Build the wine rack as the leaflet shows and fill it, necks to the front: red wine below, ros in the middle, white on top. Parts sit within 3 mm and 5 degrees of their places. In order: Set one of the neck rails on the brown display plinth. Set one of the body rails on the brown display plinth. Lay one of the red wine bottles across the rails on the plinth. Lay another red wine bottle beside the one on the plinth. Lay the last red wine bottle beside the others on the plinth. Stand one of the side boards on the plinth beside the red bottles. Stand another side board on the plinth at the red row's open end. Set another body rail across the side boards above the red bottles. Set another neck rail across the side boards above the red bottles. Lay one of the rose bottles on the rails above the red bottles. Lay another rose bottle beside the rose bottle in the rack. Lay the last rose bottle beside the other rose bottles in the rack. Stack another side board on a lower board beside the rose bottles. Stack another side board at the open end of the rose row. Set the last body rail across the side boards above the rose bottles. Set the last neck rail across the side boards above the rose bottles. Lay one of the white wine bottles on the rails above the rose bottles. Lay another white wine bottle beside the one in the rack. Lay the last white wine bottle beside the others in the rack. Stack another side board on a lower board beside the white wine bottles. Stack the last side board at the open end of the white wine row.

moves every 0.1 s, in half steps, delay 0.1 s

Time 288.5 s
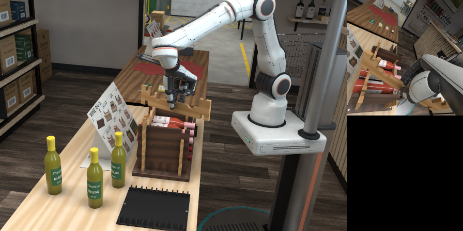C523 R510636595501600502554498584005t520553676i532579678m506579678r485561579l469559572e582537608

R530512554501556498500
R530512551501556498500
R528510551501554498500
R529512549501554498500
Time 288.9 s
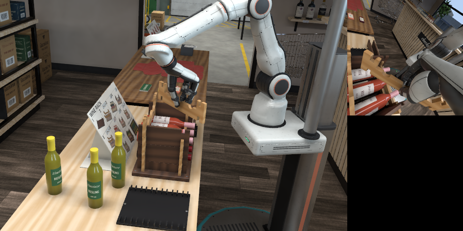C523 R516639606502600502585497553005t520553676i532579678m506579678r485561579l469559572e580536613

R529512549500556500500
R526512545498554499500
R523514539498550499500
R521518533501542498500
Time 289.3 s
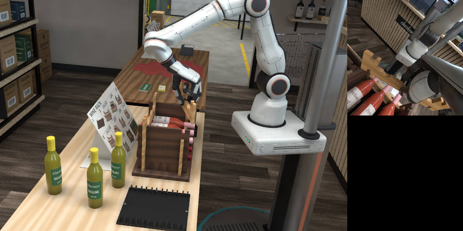C523 R522642616503600500599497514005t520553676i532579678m506580678r485561579l469559572e581535620

R516524522500530500500
R508530511500516500500
R503524504
R504510502
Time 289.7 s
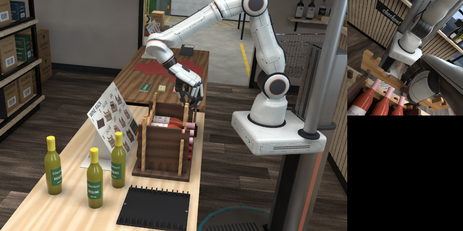C523 R525648621504600500599496489005t520553676i532579678m506579678r485561579l469559572e580536624

hold
R502496501
hold
R499506502
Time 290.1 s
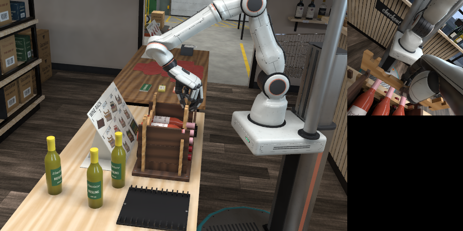C523 R525649621504600500599496489005t520553676i532579678m506580678r485561579l469559572e579536624

R496520507504500497500
R496526507
R498526504503498499500
R501524503
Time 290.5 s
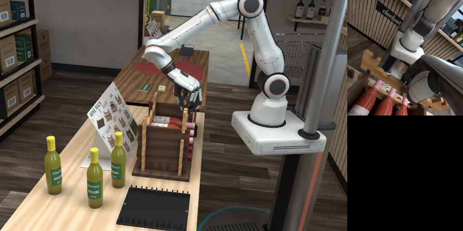C523 R524653622505600502599495489005t520553676i532579678m506580678r485561579l469559572e576537623

R502524501
R502524501
R503524499
R502524501
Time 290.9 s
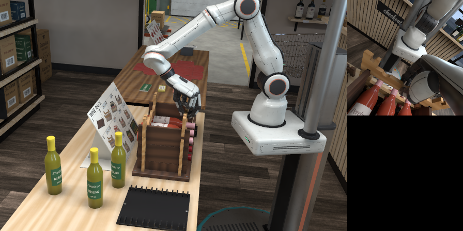C523 R524659622505600503599495490005t520553676i532579678m506580678r485561579l469559572e573539623

R502522501
R502514501
hold
R502502501
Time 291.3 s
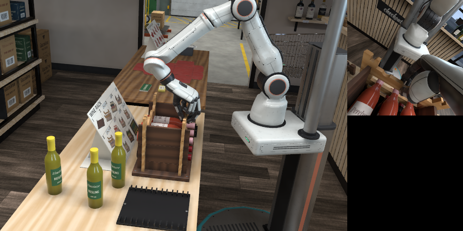C523 R524664622505600503599495490005t520553676i532579678m506580678r485561579l469559572e570540623

Rt504538483i497477490
hold
Rt501520493i498488495m501490495
Rt499500500i499500500m500500501
R501502503500500500500t500499500i499501500m500501500
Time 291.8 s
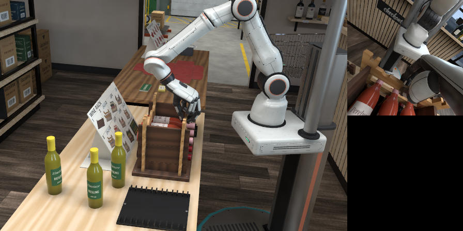C523 R524664622505600502599495490006t520552676i534579678m506579678r485561579l469559572e570540623

Rt500499500i499502500m499502500
Rt500499499i499502499m499502499
Rt500498500i499502500m499502500
Rt501494500i500507500m501507500r500498505l501498505
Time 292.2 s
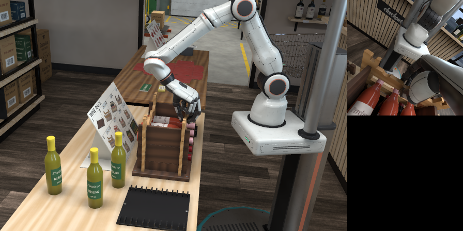C523 R524665622505600502599495490011t520550676i532582678m506582678r485561579l469559572e570541623

Ri501506500m502506500l500498504
Rm503504500r500497510l501497508
Rt501499500i501501500r500499506l501499504
R503488499r500500505
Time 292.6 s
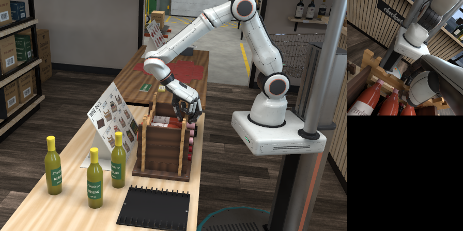C523 R524665622505600502599495490023t521544676i533588678m507588678r486559585l469557577e570541623

R503470499r500500503l501500502
R496456498t500494500i500506500m501506500r500500503
R490448493504498500500t500489500i500511500m501511500r500500503l500500502
R473448475512492502500t500484500i500516500m500516500r500499502l500500503
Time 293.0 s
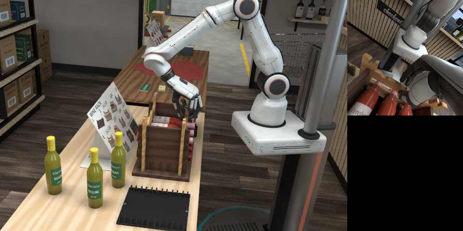C523 R523659622505600502599496490025t521543676i533589678m509590678r486558591l470556581e573539623

R447450445523484503500t500483500i500517500m500517500r500499502
R431452424533478506500t500484500i500516500m500516500
R426454408538474509500t500489500
R431462399542470515500
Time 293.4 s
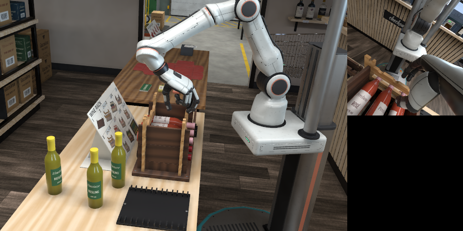C523 R513647613501598518600499501066t521523676i533610678m509610678r486557594l469556584e570541615

R436478393543468518500
R445502393543466518500
R448528392542464519500
R452556396539464520500
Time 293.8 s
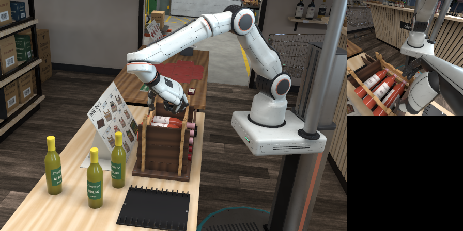C523 R498642591484587546597505525076t521518676i533615678m509615678r486557594l469556584e562552596

R457576405537466519500
R460590416535464520500
R465602425531464518500
R466606435529464517500
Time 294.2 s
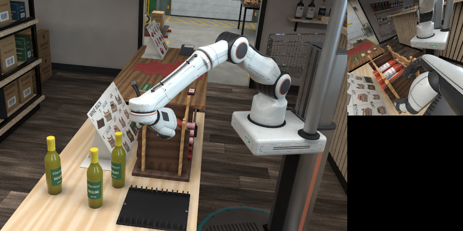C523 R486656571460567562587506550076t521518676i533615678m509615678r486557594l469556584e557574574

R470604441529464517500
R470598449527464518500
R472588458523468516500
R473570475518474514500
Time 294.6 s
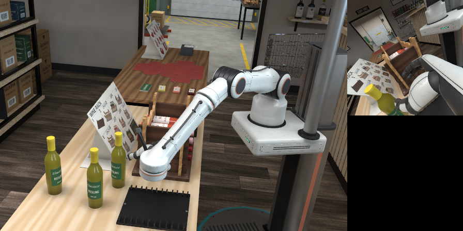C523 R478678558438547563572502570076t521518676i533615678m509615678r486557594l469556584e557602560

R474544498510482507500
R477522510
hold
R499500502
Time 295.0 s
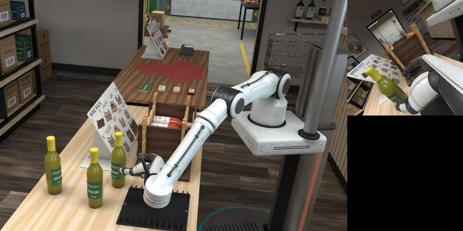C523 R472688556428537559563499578076t521518676i533615678m509615678r486557594l469556584e557616558

hold
hold
hold
R501498503
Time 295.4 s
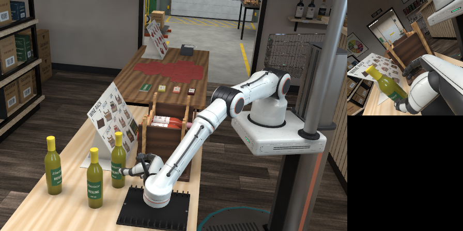C523 R471689556427537558562500578076t521518676i533615678m509615678r486557594l469556584e557616558

R500498504
hold
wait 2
R488506514
R475514526
